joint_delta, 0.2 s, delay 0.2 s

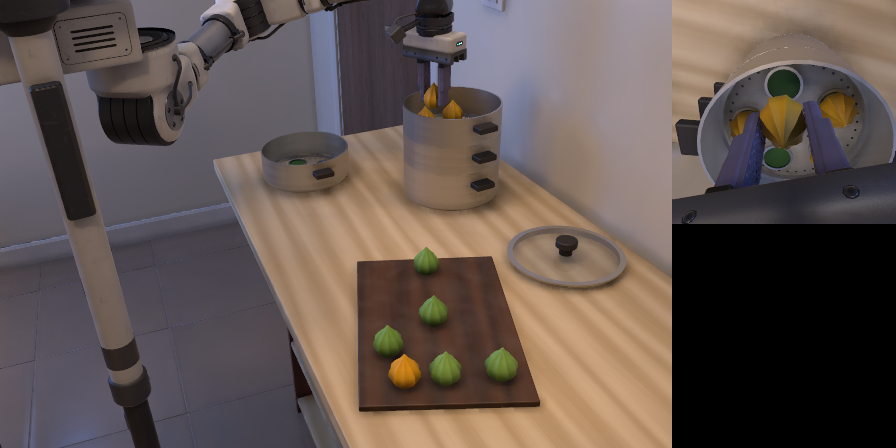R joints -50 99 80 93 80 99 117, 771 25 215, 1 -1 -100, -32 95 -1, 32. Torso joints 667. Base. Camera 94 -1033 644, 35 80 -48, 90 -43 -6

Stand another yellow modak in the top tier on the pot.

R494458545525543456492498 B500500500
